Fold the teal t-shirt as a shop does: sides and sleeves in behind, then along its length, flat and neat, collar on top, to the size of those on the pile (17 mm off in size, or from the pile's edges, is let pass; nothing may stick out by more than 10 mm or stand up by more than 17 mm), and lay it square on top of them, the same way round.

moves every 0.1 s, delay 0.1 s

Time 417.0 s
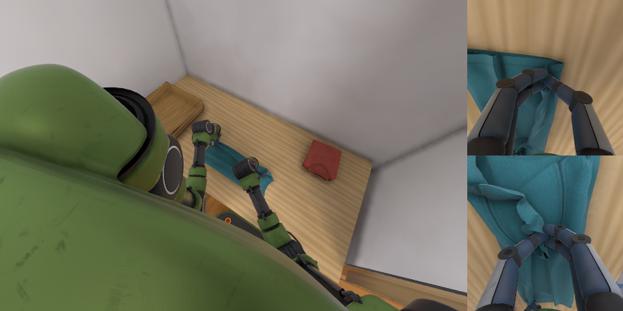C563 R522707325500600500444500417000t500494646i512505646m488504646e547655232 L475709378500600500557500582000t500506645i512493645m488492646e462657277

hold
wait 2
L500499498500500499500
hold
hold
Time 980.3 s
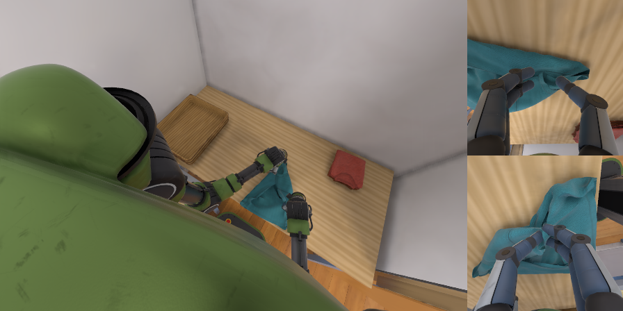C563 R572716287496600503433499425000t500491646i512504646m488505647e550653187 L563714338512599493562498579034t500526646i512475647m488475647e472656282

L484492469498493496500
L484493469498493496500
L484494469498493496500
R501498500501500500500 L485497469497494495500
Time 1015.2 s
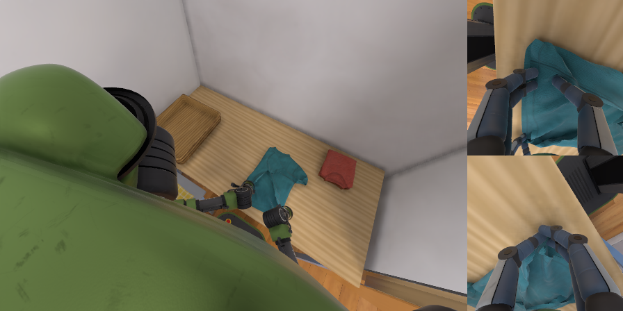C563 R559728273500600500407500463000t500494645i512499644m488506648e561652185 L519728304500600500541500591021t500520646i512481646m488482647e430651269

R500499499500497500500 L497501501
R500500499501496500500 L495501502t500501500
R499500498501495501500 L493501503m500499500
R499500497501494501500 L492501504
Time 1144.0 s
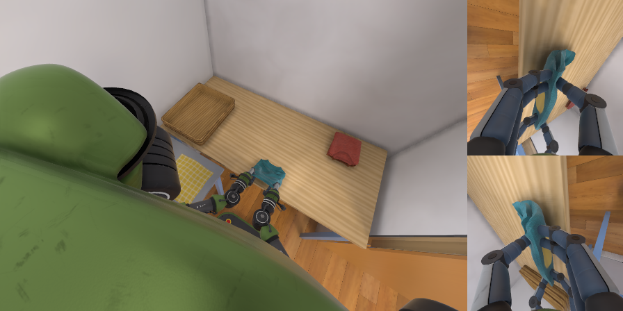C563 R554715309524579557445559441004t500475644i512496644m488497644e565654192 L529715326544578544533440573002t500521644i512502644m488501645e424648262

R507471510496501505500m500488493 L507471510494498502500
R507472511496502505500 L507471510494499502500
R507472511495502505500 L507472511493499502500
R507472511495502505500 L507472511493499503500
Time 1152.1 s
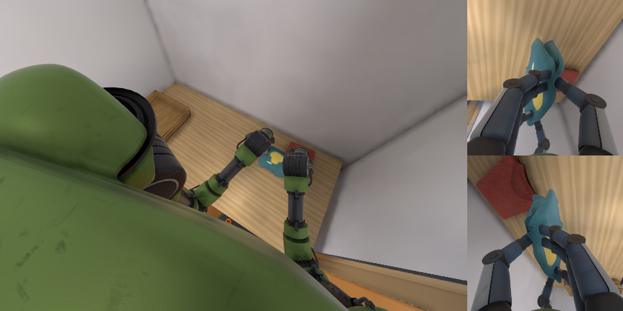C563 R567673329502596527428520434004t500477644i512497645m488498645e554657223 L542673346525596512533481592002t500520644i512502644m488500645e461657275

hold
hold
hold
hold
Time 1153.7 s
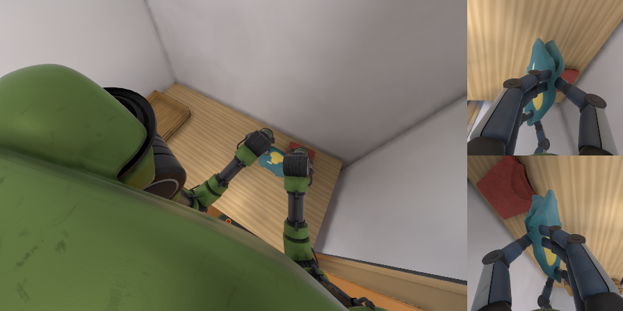C563 R567673329502596527428520434004t500477644i512497645m488498645e554657223 L543672346525596512533481592002t500520644i512502644m488500645e461657275

R509500496500499500500 L508500495500499500500
R512500495 L511500494
R516500493500499500500 L515499492500498500500
R518500492500498500500 L517500490499498500500
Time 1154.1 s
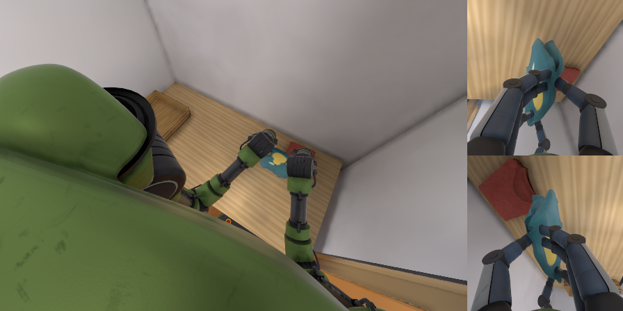C563 R570673328501596527428519433004t500477644i512497645m488498645e554657222 L546673345524596512532481593002t500520644i512502644m488500645e462657275

R522500490 L520500489499498500500
R523500490499498500500 L522501488499498500500
R524500490499498501500 L523500488500498500500
R525500490 L523501487500497501500
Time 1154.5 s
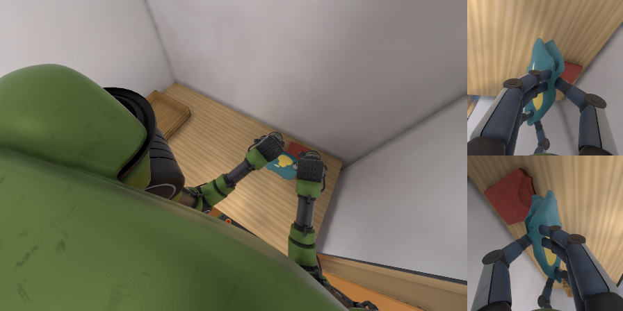C563 R579673324500597526430518431004t500477644i512497645m488498645e555657219 L554673341524596512530482594002t500520644i512502644m488500645e467657278

R525500490500498500500 L523500488
R525500490500498500500 L523500488499498500500
R525500489500498500500 L523500488499498500500
R525500489499498500500 L523500487499497500500
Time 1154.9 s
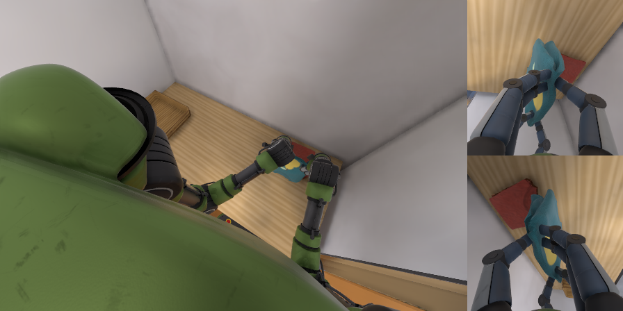C563 R587674322499597526431518430004t500477644i512497645m488498645e555657218 L561673337523597512528482594002t500520644i512502644m488500645e471657280

R523500490499498500500 L522500488
R521500491 L520500489499498500500
R518500493500498500500 L517500491
R515500494 L514500492500498500500
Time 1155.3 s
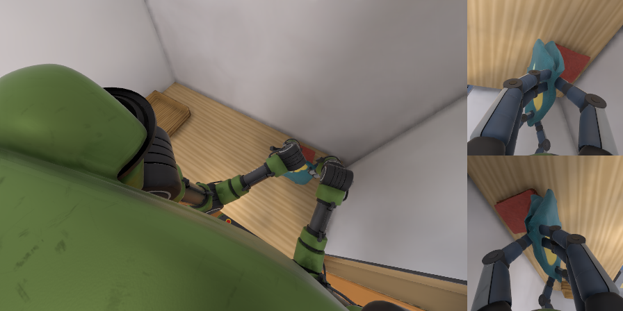C563 R595674318498597525433517428004t500477644i512497645m488498645e555657218 L569674333522597511525483595002t500520644i512502644m488500645e477656281

R511500495 L510500494
R508500496 L507500495500499500500
R505499497 L504500497
R503499498 L502499498
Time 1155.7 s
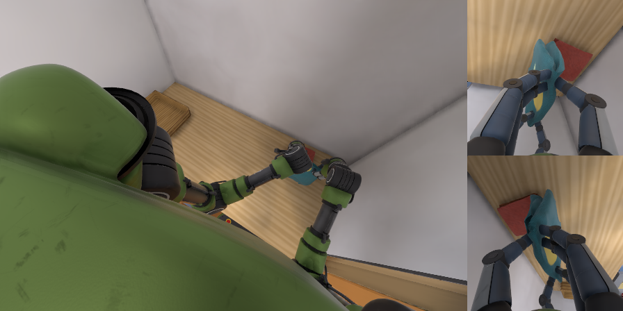C563 R599674317497597525434517427004t500477644i512497645m488498645e555657218 L572674331522597512524483596002t500520644i512502644m488500645e480655282

hold
hold
hold
hold
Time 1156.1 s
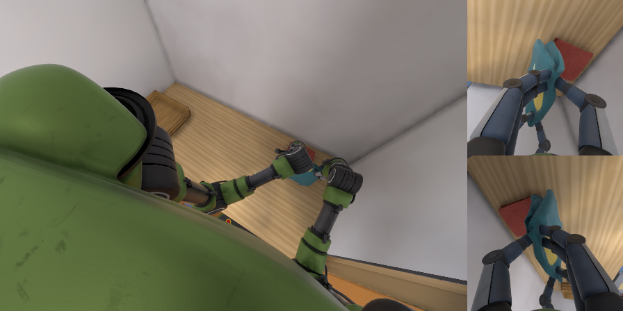C563 R600674317498597525434517427004t500477644i512497645m488498645e555657218 L573674331522597512524483596002t500520644i512502644m488500645e481655282

hold
R498499499
L498499500
hold
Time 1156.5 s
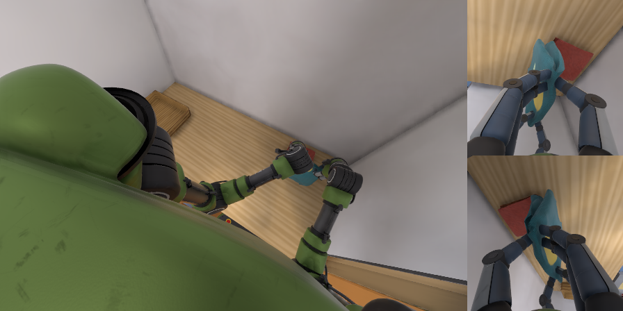C563 R599674317498597525434517427004t500477644i512497645m488498645e555657218 L573674331522597512524483596002t500520644i512502644m488500645e481655282

hold
hold
L499499499
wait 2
R499499500
hold
Re502506504 Le503505501
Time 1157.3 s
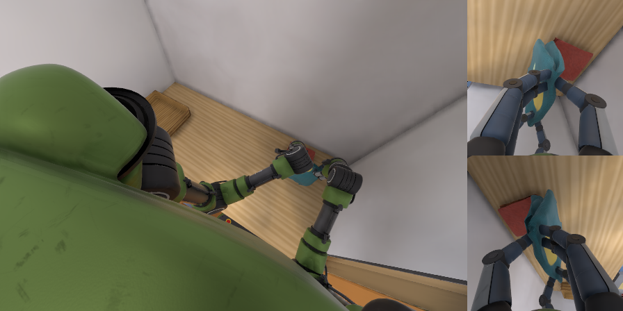C563 R599674317498597525434517427004t500477644i512497645m488498645e555657218 L573674331522597512524483596002t500520644i512502644m488500645e481655282

Re503509505 Le504508502
Re503512507 Le506511502
Re504513508 L499498499e507512502
R499498499500499500500e504515509 Le507514503
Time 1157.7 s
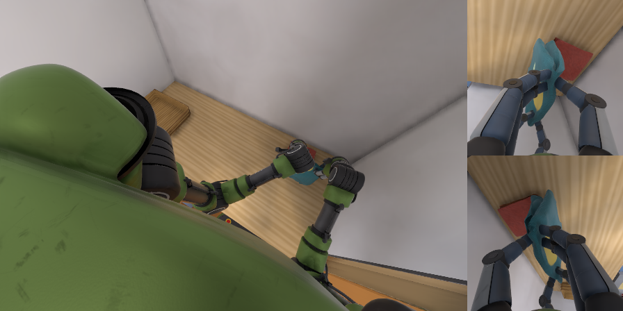C563 R599671317498597525434517427004t500477644i512497645m488498645e556656219 L573671331522597512524483596002t500520644i512502644m488500645e481654282

R499498499e505517510 Le508516503
Re505519511 Le510517504
Re506520513 Le511518504
Re506521514 L499498500e512519505
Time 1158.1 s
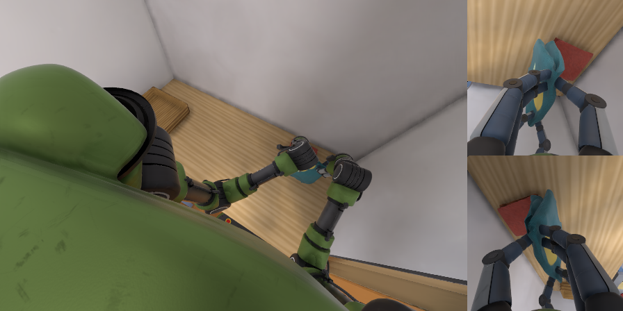C563 R599665317497597525434517426004t500477644i512497645m488498645e557656222 L573664331522597512524483596002t500520644i512502644m488500645e484653283

Re507522515 Le513520505
Re507523516 Le514521505
Re508523518 Le515521505
Re508523518 Le515521505
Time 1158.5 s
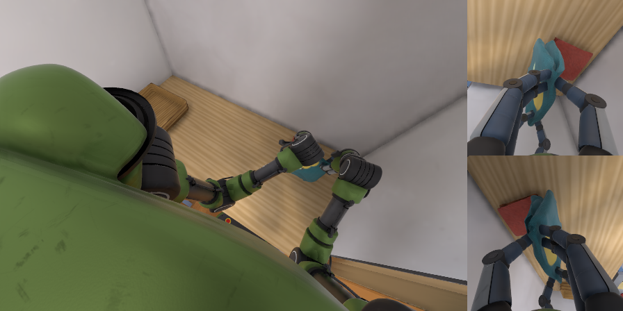C563 R599656317497597525434517426004t500477644i512497645m488498645e559655226 L573656331522597512524483596002t500520644i512502644m488500645e488652284

Re509522519 Le516520506
Re509522520 Le516520506
Re510521521 Le517519506
Re510521521 Le517519506
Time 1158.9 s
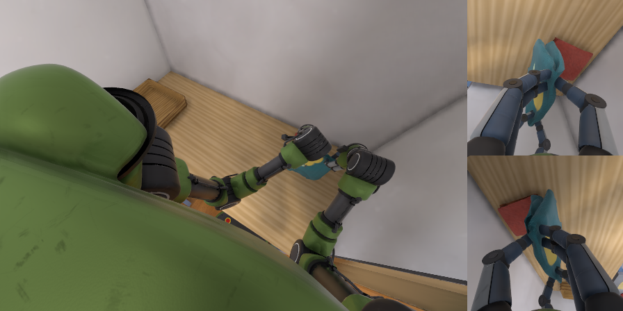C563 R599646317497597525434517426004t500477644i512497645m488498645e563655234 L573645331522597512524483596002t500520644i512502644m488500645e494651286

Re510520521 Le518518506
Re510519522 Le518518506
Re510518522 Le518517507
Re510517522 L499500499e518516506
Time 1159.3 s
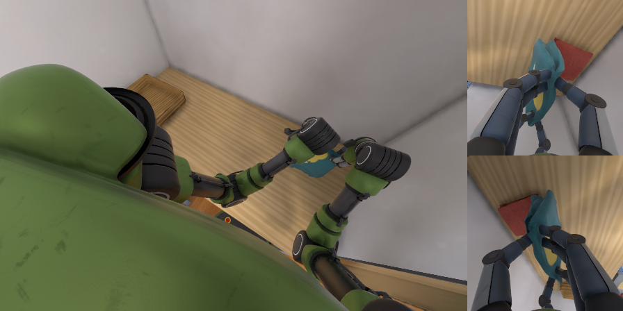C563 R599638317497597525434517426004t500477644i512497645m488498645e565652239 L573637331522597512524483596002t500520644i512502644m488500645e499647288

Re510516522 Le518516506
Re510516523 Le518515507
Re510514521 Le517513506
Re508511518 Le515511506
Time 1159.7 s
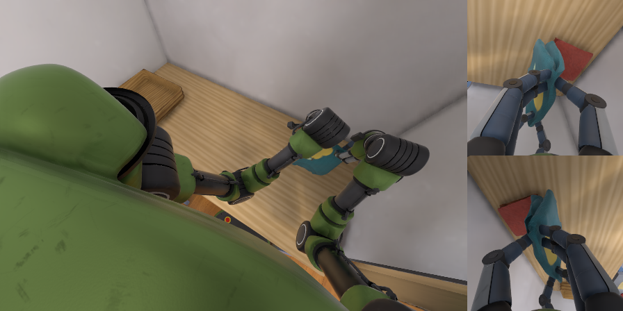C563 R599629317497597525434517427004t500477644i512497645m488498645e569649246 L573629331522597512524483596002t500520644i512502644m488500645e505644290

Re507508514 Le512508505
R499500499e505507511 Le509507504
Re504505509
L499500500
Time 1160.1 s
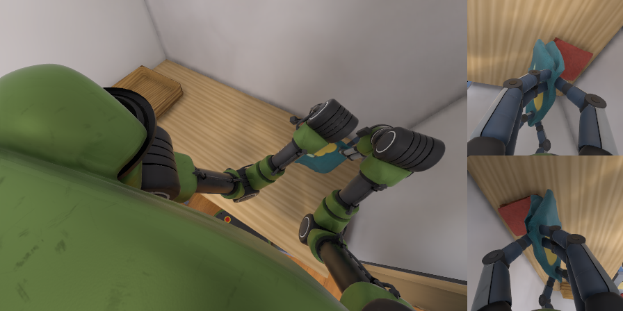C563 R599623317497597525434517426004t500477644i512497645m488498645e571647252 L573623331522597512524483596002t500520644i512502644m488500645e509642291

hold
Re501501503 Le502502501
hold
hold
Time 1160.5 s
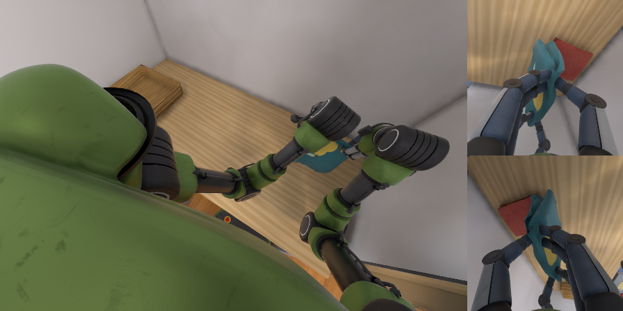C563 R599622317497597525434517426004t500477644i512497645m488498645e572647253 L573622331522597512524483596002t500520644i512502644m488500645e510642292

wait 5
L498500499
R498500499 L498501498
R498502498499501501500 L498502497499499500500
R497503497 L497503496
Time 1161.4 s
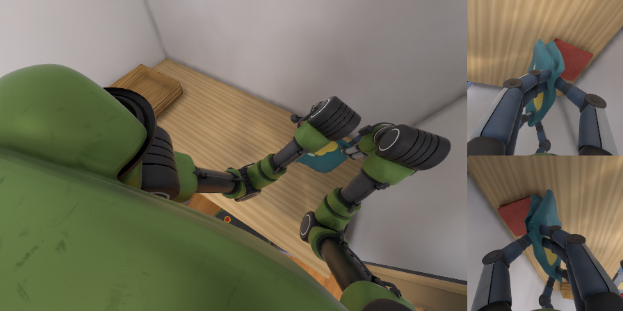C563 R599622316497597525434517426004t500477644i512497645m488498645e572647253 L573622331522597512524483596002t500520644i512502644m488500645e510642292

R496505495498501501500 L496504495498499501500
R495506494497501501500 L495506494497498501500
R494508493497502502500 L495509493496498502500
R494510493496503503500 L495511493496497502500
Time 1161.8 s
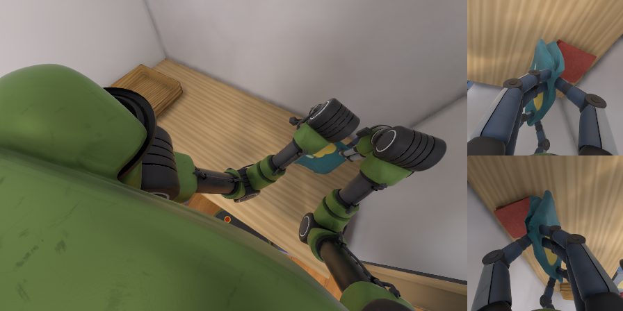C563 R598624315496597522433514427004t500477644i512497645m488498645e571647253 L572623329521597509522486597002t500520643i512502644m488500645e510642291

R496513496496502503500 L496513496495498502500
R499515500496501502500 L498514500
R502514506496501502500 L502514507496499501500
R505513511 L505513511497500501500
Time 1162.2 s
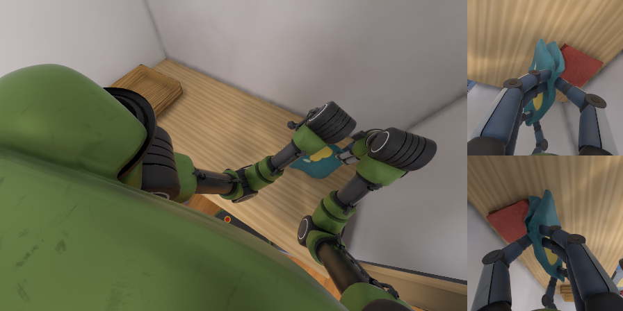C563 R597628314493598518431508428004t500477644i512498645m488498645e570648251 L571628328518598505520491598002t500520643i512502644m488500645e508643291

R507509515498500501500 L507510515497500501500
R508507517 L508507517
R509504518499500500500 L508504519
R509503519 L509503519
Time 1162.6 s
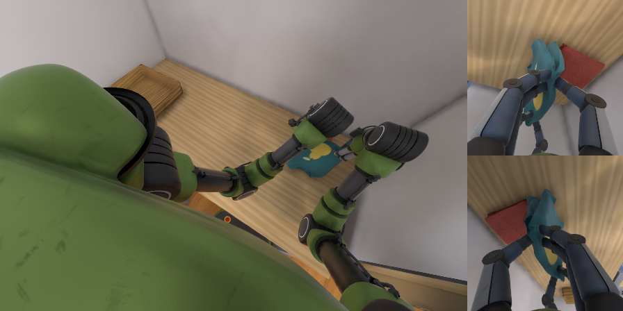C563 R600632319492599515431505428004t500477644i512498645m488498645e571648252 L574632334517599502520495598002t500520643i512502645m488500645e508643293

R510502519i500485491 L509502520500500500500
R510503520500500500500 L509503519
R510503519499500501500 L509503519499500501500
R509503520 L509503520
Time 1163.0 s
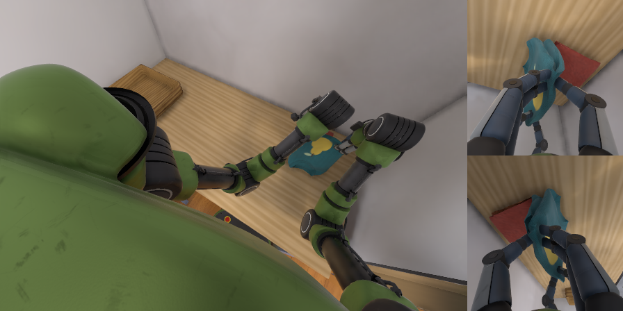C563 R604633326492599514431505428004t500477644i512498645m488498645e572646255 L577633340516599501521495598002t500520643i512502645m488500645e509641297

R509503519499500501500 L509503520498499500500
R509503519499500500500 L509504520
R509503519499500500500 L509503519498500500500
R509503519499500501500 L509503519499500501500
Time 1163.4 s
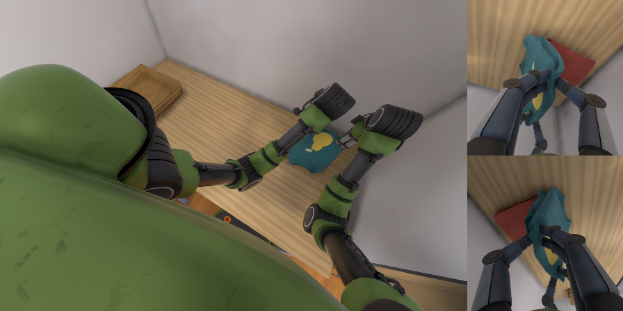C563 R607635333491599512431502428004t500477644i512498645m488498645e575643259 L581635347516599499520497598002t500520643i512502645m488500645e512639301

R510504519499500501500 L509503519499500501500
R510504519498500501500 L509503519499500501500
R510504519 L509505519498500500500
R509505519498500501500 L509505519498500500500
